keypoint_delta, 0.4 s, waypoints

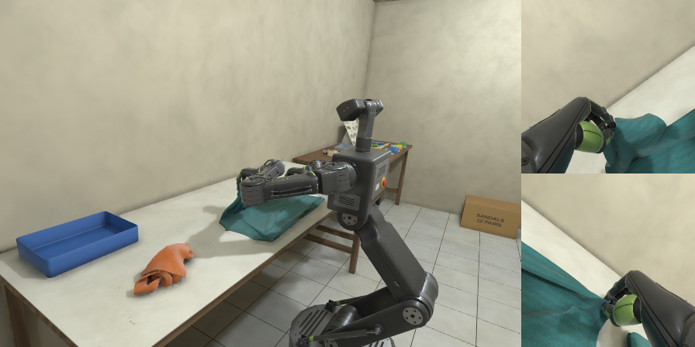R 194 573 1875, -37 89 26, -74 -45 50, 0, tips 16 46 122, 16 61 126, 3 53 124, -13 50 122, -28 52 109. L -58 478 1475, -38 89 26, 74 46 -49, 0, tips 17 -48 121, 25 -58 125, 4 -55 124, -12 -52 122, -28 -54 109. Base. Camera 1438, 1 27 96, 100 -5 0

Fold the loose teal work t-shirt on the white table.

R520512486482490511483487510t503525487i503478491m501494497r500500500l500500500 L548531468480489510481485509t503478488i495518492m501506497r500500500l500500500 B500500500
